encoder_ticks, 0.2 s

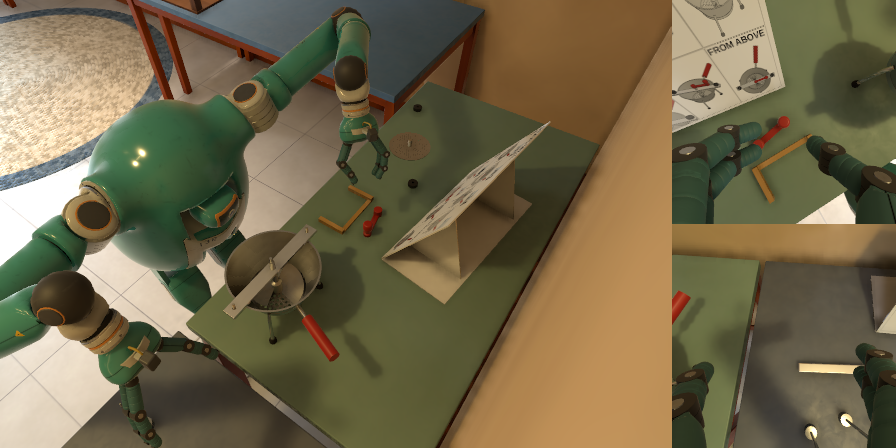R joints 75 94 -16 113 95 -91 121, 497 -334 249, 51 11 -85, 21 -98 0, 126, tips 0 -75 146, 12 74 147, -12 74 147. L joints 116 107 -68 132 -70 77 -64, 402 267 196, 34 -19 -92, -49 -87 0, 41, tips 0 30 145, 12 -29 147, -12 -28 147. Torso joints 424. Base. Camera 850 -354 967, -41 47 -78, 77 64 -2
2897,3118,1861,3337,3127,1014,3428,126,0,-75,146,12,74,147,-12,74,147,3372,3268,1277,3554,1253,2923,1316,41,0,30,145,12,-29,147,-12,-28,147,424,0,0,2048

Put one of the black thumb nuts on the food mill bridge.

2899,3117,1860,3337,3126,1013,3429,126,0,-75,146,12,74,147,-12,74,147,3310,3384,1247,3589,1189,2831,1330,41,0,29,145,12,-29,147,-12,-28,146,424,0,0,2048
